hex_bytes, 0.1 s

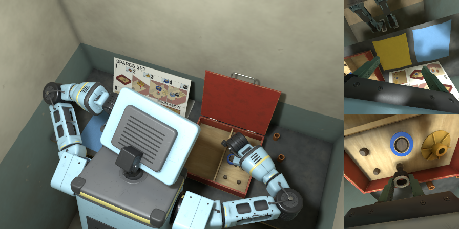R 228 1494 517, 27 96 -11, 38 0 93, 38. L -305 1278 617, 0 100 0, -63 1 78, 110. Base. Camera 1591, -7 88 47, 100 8 0

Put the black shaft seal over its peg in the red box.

821800888800800800BDD800800800800800800000800800800
